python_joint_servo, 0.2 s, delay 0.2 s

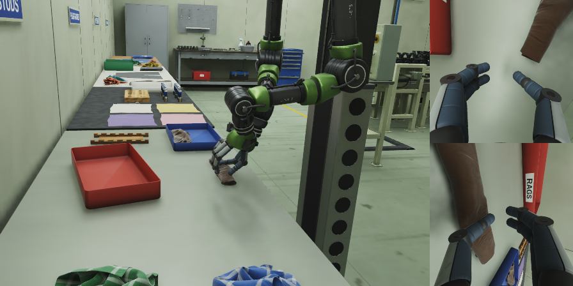R joints -66 -16 88 -17 -66 73, 327 0 876, 84 -1 -55, 55 0 84, 19, tips 0 -20 147, 12 16 147, -12 16 147. L joints 2 -18 101 17 -101 5, 352 172 897, 38 -18 -91, -91 -24 -33, 40, tips 0 29 146, 12 -28 147, -12 -28 147. Torso joints 830. Base. Camera 637 1257 1316, -22 -93 -29, -98 21 4
right.servo_j([-1.153, -0.286, 1.535, -0.295, -1.147, 1.267])
right.gripper.move(0.019)
right.move_thumb(0.000, -0.020, 0.147)
right.move_index(0.012, 0.016, 0.147)
right.move_middle(-0.012, 0.016, 0.147)
left.servo_j([0.035, -0.322, 1.764, 0.291, -1.757, 0.088])
left.gripper.move(0.040)
left.move_thumb(0.000, 0.029, 0.146)
left.move_index(0.012, -0.028, 0.147)
left.move_middle(-0.012, -0.028, 0.147)
torso.move(0.830)
base.move(0.000, 0.000, 0.000)

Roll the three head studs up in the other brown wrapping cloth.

right.servo_j([-1.078, -0.253, 1.479, -0.292, -1.104, 1.200])
right.gripper.move(0.017)
right.move_thumb(0.000, -0.018, 0.146)
